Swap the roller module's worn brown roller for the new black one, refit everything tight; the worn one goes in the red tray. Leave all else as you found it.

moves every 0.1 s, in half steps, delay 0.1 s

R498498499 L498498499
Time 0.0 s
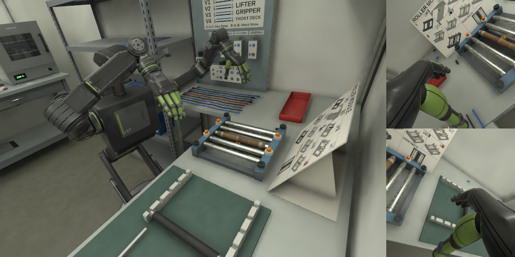C532 R471572406500600500569500428096t515488623i521606624m504606625r487607622l472604602e399556380 L542581496500600499432501573096t515512623i521394624m504394625r487393622l472396602e501584563

hold
Li501500500r500511501l500502501
Li502500500m501500500r500542494l502524507
Li502500500m502500500r502563467l506554496
Lr503551448l507561468
Lr502523457l505538455
Ll501511465
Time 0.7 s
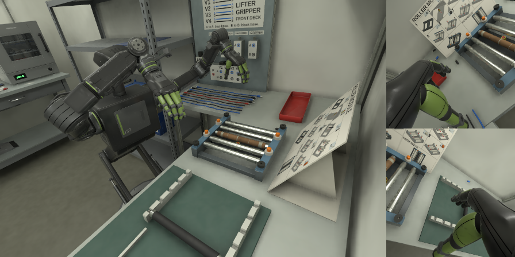C532 R471572406500600500569500428096t515488623i521606624m504606625r487607622l472604602e399556380 L542581496500600499432501573096t515512623i523395624m506394625r489457590l477451597e501584563

Ll500500486
Lr500500498l500498495
Lr500500498l500499497
Ri501500500r500489501l500498501 Lr500500498
Ri502500500m501500500r500458494l502476507 Lr500500498l501500499
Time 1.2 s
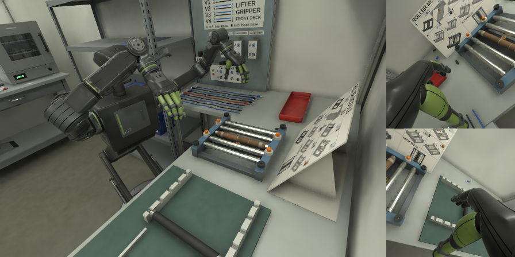C532 R471572406500600500569500428096t515488623i521606624m504606625r487606622l472604602e399556380 L542581496500600499432501573096t515512623i523394624m506394625r490461569l478461561e501583563

Ri502500500m502500500r502437467l506446496 Ll501500499
Rr503450448l507439468 Lr500500499
Rr502477457l505462455 Lr500499499
Rl501489465
Rl500500486 Lr500499499
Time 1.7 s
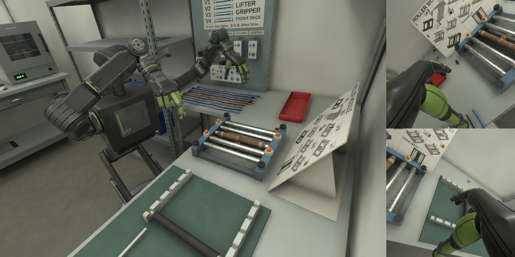C532 R471572406500600500569500427096t515488623i523606624m506606625r490540572l479538570e399556380 L542581496500600499432501573096t515512623i523394624m506394625r490460567l479461560e501583563

Rr500500498l500502495
Rr500500498l500501497 B501504505
Rr500500498 B502515518
Rr500500498l501500499 B504529533
Rl501500499 B505540545
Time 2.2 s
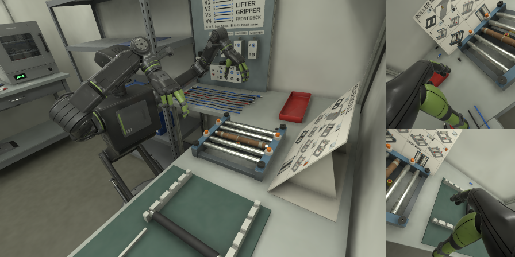C532 R476572410501600501571500430096t515488623i523606624m506606625r490539568l478539560e403556382 L543580502501600500429501571096t515512623i523394624m506394625r490460566l479461560e501584567

B506544550
Rr500501499 B506541547
B504533537
Rr500501499 B502519523
hold
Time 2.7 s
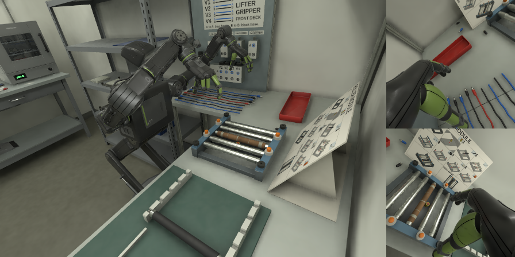C532 R505572439499600500582500442096t515488623i523606624m506606625r490540567l479539560e436556398 L557582541500600499419501558096t515512623i523394624m506394625r490460566l479461560e502584596

hold
hold
hold
hold
hold
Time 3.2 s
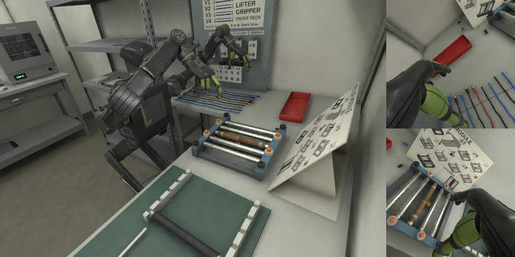C532 R504572439500600500582500443096t515488623i523606624m506606625r490540566l479539560e438556399 L555581540500600499418501558096t515512623i523394624m506394625r490460566l479461560e501583598

hold
L494494494
hold
hold
hold
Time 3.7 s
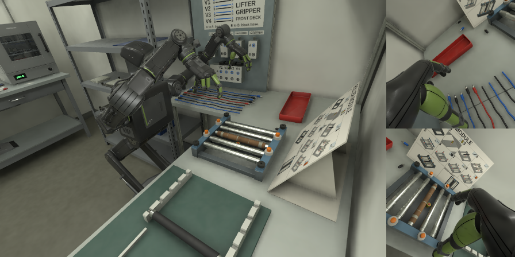C532 R504572439500600500582500443096t515488623i523606624m506606625r490540566l479539560e439556399 L555581541500600499418501558096t515512623i523394624m506394625r490460566l479461560e502583598

L500500500
L498502499499498502500
L498504499497498501500
L497506501496496503500
L497510501496496503500
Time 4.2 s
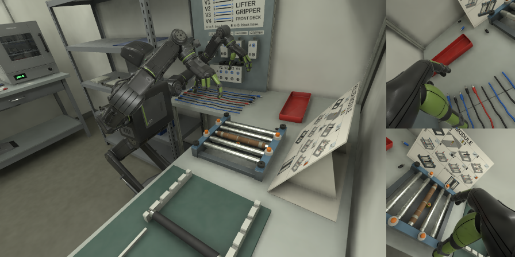C532 R504572439500600500582500443096t515488623i523606624m506606625r490540566l479539560e439556399 L555582541500600498418501557096t515512623i523394624m506394625r490460566l479461560e502584598

L498514499495496504500e497514505
L499516497493494505500e494516508
L498518495493494505500e497520505
L499522493493496505500e504524500
L499522488492496507500e504526502
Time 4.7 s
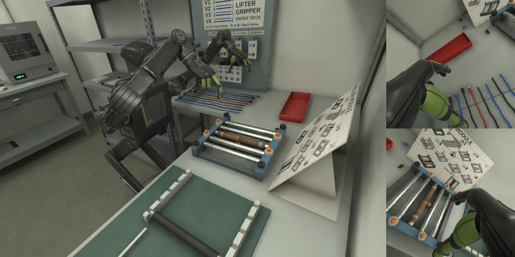C532 R504572439500600500582500443096t515488623i523606624m506606625r490540566l479539560e439556399 L555587540495600492415500553096t515512623i523394624m506394625r490460566l479461560e501588600

L498524483490496506500e507526499
L499526477490496506500e512530495
L498526470491496509500e510528494
Re502496501 L496526464491498509500e515526490
Re501500503 L493524458491500509500e519530485
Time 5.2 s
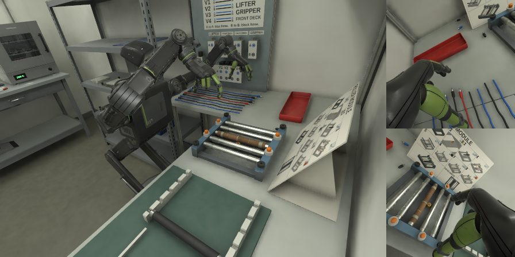C532 R504572439500600500582500443096t515488623i523606624m506606625r490540566l479539560e439555399 L555594534488598483413498550096t515512623i523394624m506394625r490460566l479461560e503595599

L492520451490502506500
L491518443492502507500
L488516437492504507500e526518477
L484510433493506505500e526512476
L480508431495506504500e528504472
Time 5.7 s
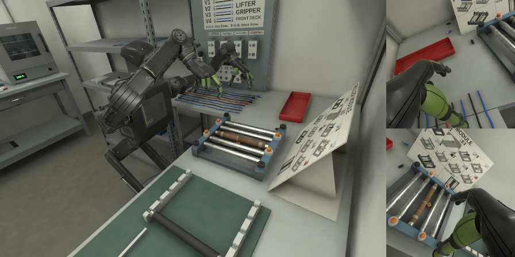C532 R504572439500600500582500443096t515488623i523606624m506606625r490540566l479539560e438555399 L552600519481595475415497552096t515512623i523394624m506394625r490460566l479461560e509602594

L477504429498506504500e528498472
L472500429499508502500e529492470
L468498429500508500500e527488471
L464496431501508498500e527482467
Re502496501 L465496434504508497500e523474469
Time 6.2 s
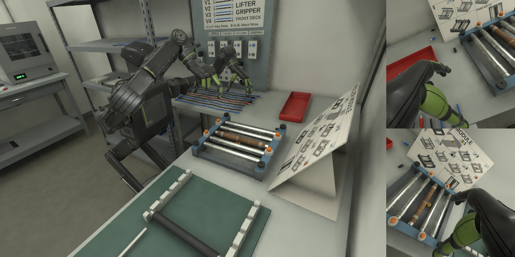C532 R504572439500600500582500443096t515488623i523606624m506606625r490540566l479539560e439556399 L545601500478595476419495558096t515512623i523394624m506394625r490460566l479461560e518601584

L465496438505508496500e519470469
L464494445506506494500e518468471
L463494451507504495500e515462472
L465496459508504493500e510460476
L467496464509502491500e507458479
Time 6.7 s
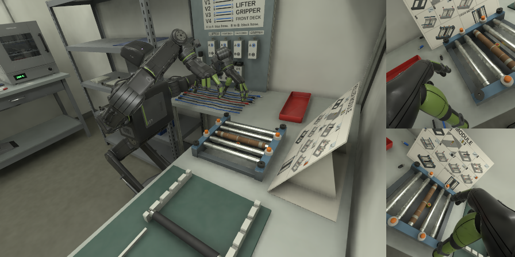C532 R504572439500600500582500443096t515488623i523606624m506606625r490540566l479539560e439555399 L536601485481597483422495562096t515512623i523394624m506394625r490460566l479461560e523592575

L471496469507502490500e504458480
L475496475507500490500e500456482
L478498482509498491500e497454485
L481498485509498491500e496458486
L485498490507498490500e494464490
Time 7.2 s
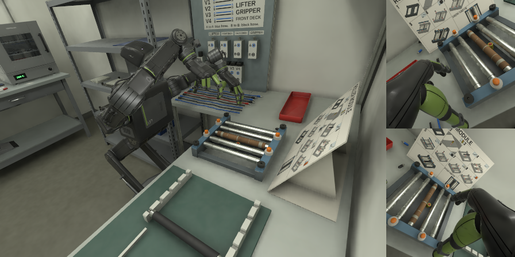C532 R504572439500600500582500443096t515488623i523606624m506606625r490540566l479539560e439555399 L530601478489599492422496562096t515512623i523394624m506394625r490460566l479461560e524580570

L488498493507496490500e491462491
L490498497506496492500e490466493
L492498498506496492500e491472495
L494498499506496494500e491474495
L494498499503498495500
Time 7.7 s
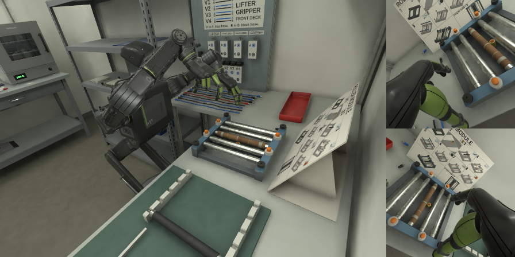C532 R504572439500600500582500443096t515488623i523606624m506606625r490540566l479539560e439555399 L528601477497600498419499559096t515512623i523394624m506394625r490460566l479461560e522571567

L496498500503498495500e494484499
L497498501
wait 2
L497498501
hold
R490512493500518500500t500511501i500485501m500488500e490488502 L496500500501514498500t500489501i500515501m500512500
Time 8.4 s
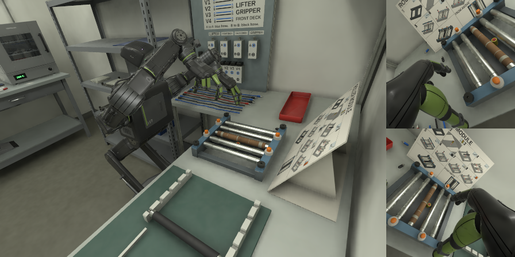C532 R504572439500600500582500443096t515488623i523606624m506606625r490540566l479539560e439555399 L528601478500600500419500558096t515512623i523394624m506394625r490460566l479461560e521567567

R479536480500550500500e473464508 L496508500501538498500
R470556471498574499500t500514501i501488500m500488500e463444523 L496514500500558500500t500486501i501512500m500512500
R466566466498586499500t500512500i501489500m500488500e462434541 L497516501500568500500t500488500i501511500m500512500
R463570462500592500500t500512500i500488500m500488500e470434557 L497516501500572500500t500488500i500512500m500512500
R464570461500594500500t500512500i500488500m500488500e489454555 L498516499498572499500t500488500i500512500m500512500
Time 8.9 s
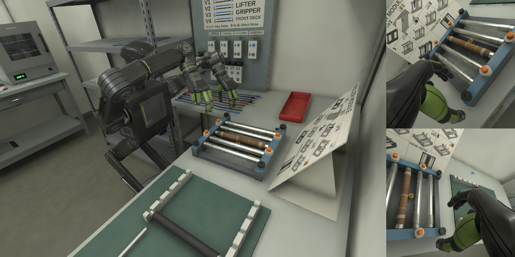C532 R498586433500600500537500407066t515505625i524585626m506588625r490540566l479539560e432545404 L528604478500600501452499588066t515495625i524415626m506412625r490460566l479461560e521574572

R464568461500594500500t500511500i500488500m500488500e514488534 L498514499498564499500t500489500i500512500m500512500
R464568461500592500500t500510500i500495500m500489500e529512513 L498514499500554500500t500490500i500505500m500511500
R469564465498584499500t500508500i500495500m500495500e530520502 L496508498500540500500t500492500i500505500m500505500
R472556472498572499500t500503500i500498500m500496500e527522496 L496502498t500497500i500502500m500504500
R479536480500550500500t500499500i500499500m500499500e516516495 Lt500501500i500501500m500501500
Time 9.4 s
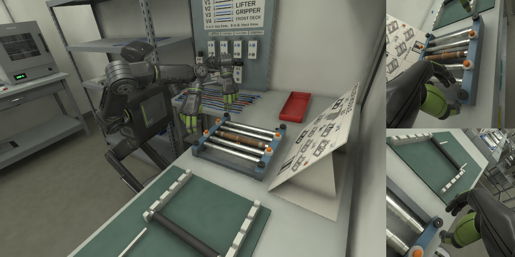C532 R490605423500600500456500410037t515521625i524572626m506573625r490540566l479539560e434542411 L528608478500600500500500600037t515479625i524428626m506427625r490460566l479461560e522580574

R489514492500522500500t500505499i500496499m500495499r500500499l500500499 Lt500495499i500504499m500505499r500500499l500500499
Rt500501500i500499500m500499500l500499500 Lt500499500i500501500m500501500l500501500
R497498501500500500500t500506499i500497499m500497499r500500499l500500499 Lt500494499i500503499m500503499l500500499
Rt500499500i500502500m501502500r500500501l500500501 Lt500501500i500498500m500498500l500500501
Rr500500501
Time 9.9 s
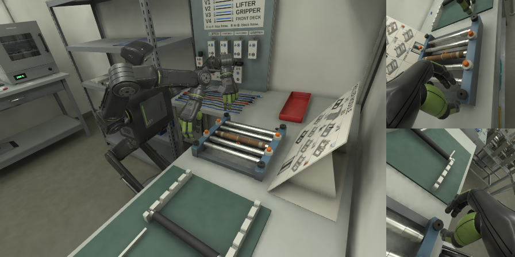C532 R488608421500600500442500418030t515524624i524569625m506569625r490540566l479539559e436543411 L528608478500600500500500600030t515476624i524431625m506431625r490460566l479461559e522581574

Lr500500501
R496496498 L496496498
hold
R496498500r500500499
L496498500
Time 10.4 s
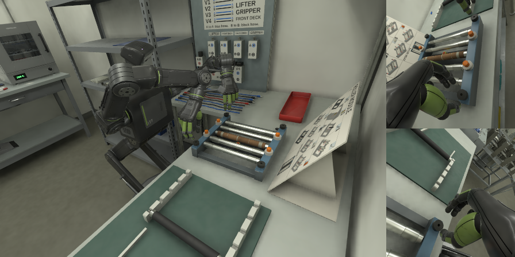C532 R488608421500600500442500418034t515522624i524571625m507572625r490540567l479539560e436543410 L528608478500600500500500600034t515478624i524429625m506428625r490460566l478461560e522580574

hold
R498498499500506500500 L498498499500506500500
R498500499500536500500 L498502499500532500500
R498504499500570500500 L498506499500562500500
R498506499500590500500 L498508499500580500500
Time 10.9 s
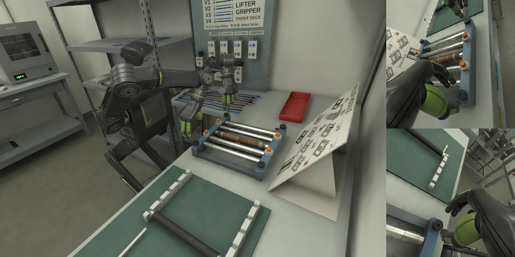C532 R487608421500600500428500430034t515522624i524571625m507572625r490540566l479539560e438544411 L527608478500600500516500599034t515478624i524429625m506428625r490460566l478461560e523581573

R498504499500598500500e523518503 L497508496500588500500e524506447
R498504499500602500500 L497508496500592500500e527500433
R498504499499602497500e506522476 L496506498500592500500e525502427
R498506499499602497500e493532449 L496506498500592500500
R497506501501602498500e481538433 L496508498500592500500
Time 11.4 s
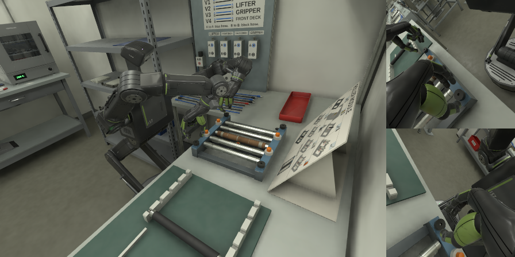C532 R488610421500600499401500517034t515522624i524571625m507572625r490540566l479539560e442550410 L528611477500600500584500554034t515478624i524429625m506428625r490460566l478461560e529583558

R496506500501602498500 L496510498500592500500
R496504500500602500500 L496512498501592498500
R497504501500602500500e440502446 L497516501501584498500e502486433
R497506501499602497500e428512435 L497522501501574498500e490452450
R497506501499602497500 L498520499501562498500e484440462
